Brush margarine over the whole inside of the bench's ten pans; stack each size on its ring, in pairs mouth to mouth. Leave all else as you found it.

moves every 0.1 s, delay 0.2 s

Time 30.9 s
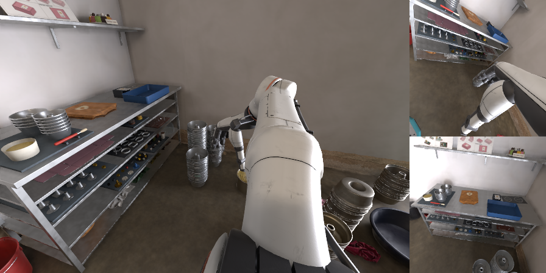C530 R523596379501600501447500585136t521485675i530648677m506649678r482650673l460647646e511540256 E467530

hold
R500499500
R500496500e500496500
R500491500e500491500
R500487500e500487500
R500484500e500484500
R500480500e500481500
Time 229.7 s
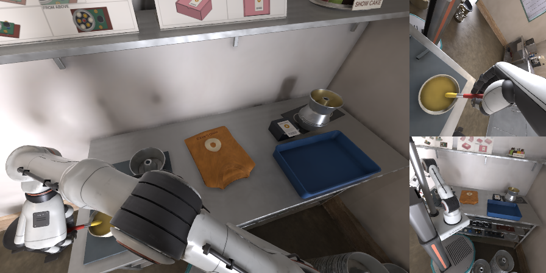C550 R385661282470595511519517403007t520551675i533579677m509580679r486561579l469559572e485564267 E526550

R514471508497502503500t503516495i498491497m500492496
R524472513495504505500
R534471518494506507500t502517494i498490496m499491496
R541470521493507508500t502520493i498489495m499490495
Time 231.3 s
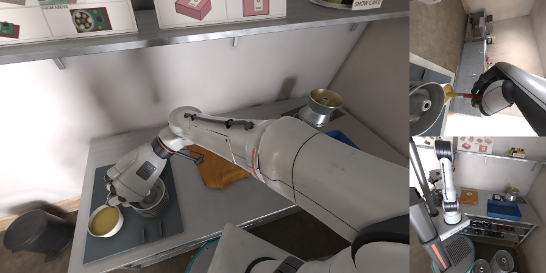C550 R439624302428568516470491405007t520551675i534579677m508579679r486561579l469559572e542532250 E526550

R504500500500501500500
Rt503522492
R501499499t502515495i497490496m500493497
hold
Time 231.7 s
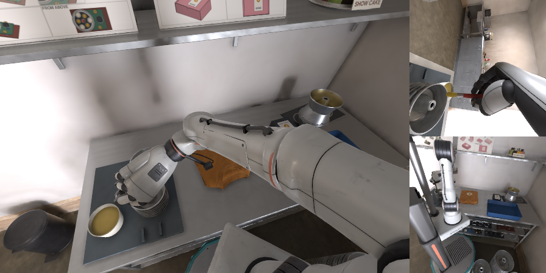C550 R443624303427566519466489407007t520551675i534579677m508579679r486561579l469559572e545531247 E526550

Ri498490496
R501500500
R502510502
R502522504
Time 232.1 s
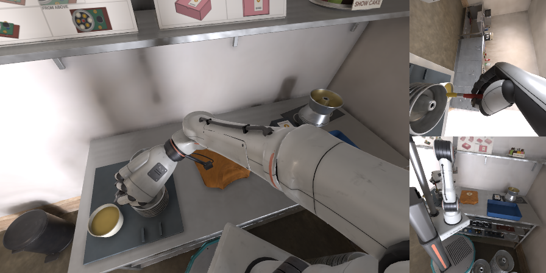C550 R443624303427566519466489406007t520551675i533579677m509579679r486561579l469559572e545531246 E526550

R497525499t502516495
R490520492t502518494i498490496
R482512494t503520494i497488496m500491496
R476504504t503523492i497487495m500490495
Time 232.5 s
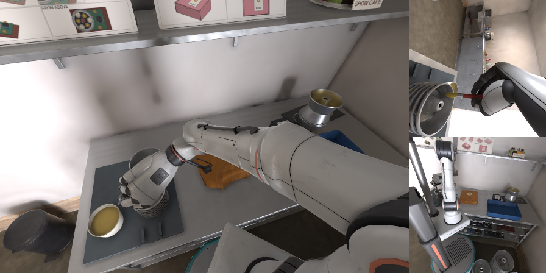C550 R442633303427566518466489406007t520551675i533579677m509579679r486561579l469559572e542532251 E526550

R477499520t503524492i497486495m499489495
R483499533
R494499541
R506499541
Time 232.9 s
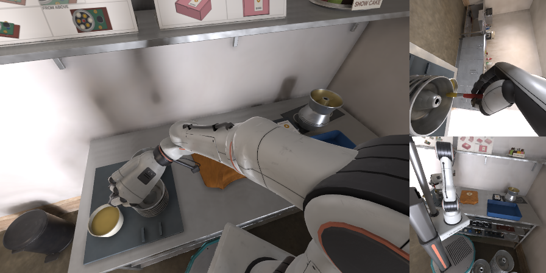C550 R432635308427566519466490406007t520551676i533579677m509579679r486561579l469559572e537533257 E526550

R519498538500501501500t503522492m500490495
R530499531t503517494i498489495m500493496
R538499520t503520493i498488495m500491496
R542499508t503523492i497486495
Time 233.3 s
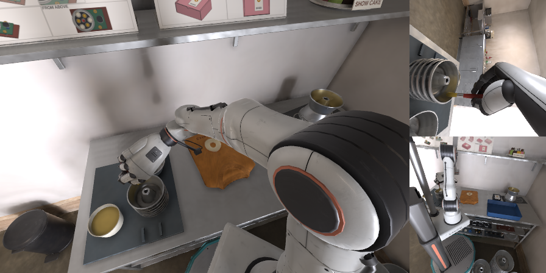C550 R437635324427566518467489406007t520551676i533579677m509579679r486561579l469559572e533537268 E526550

R541499493t503524491i497486494m499490495
R539499481
R531499470i497486494
R521500462m500491496
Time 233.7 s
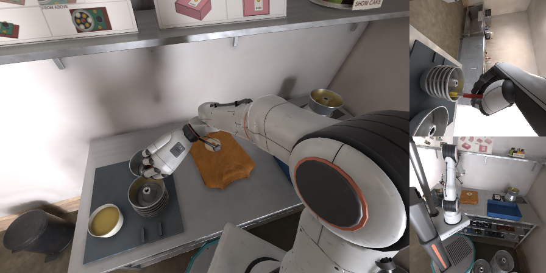C550 R452635327427565518466488407007t521551676i533579677m509579679r486561579l469559572e538536268 E526550

R508500457
R496500456
R484499461
R473499467
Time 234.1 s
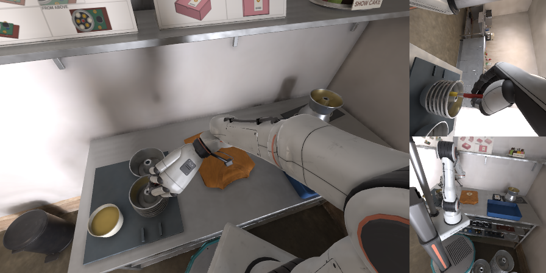C550 R460635310427565520465489407007t521551676i533579677m510579679r486561579l469559572e544532254 E526550

R465499479
R460499490
R460499505
R462499517
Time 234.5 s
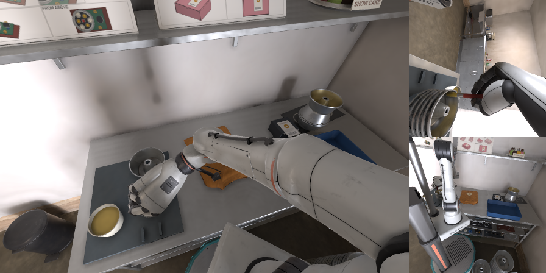C550 R447635299428566520465490407007t520551676i533579677m510579679r486561579l469559572e545531247 E526550

R470499528
R479499536
R494503541
R508509541t503522492m499491496
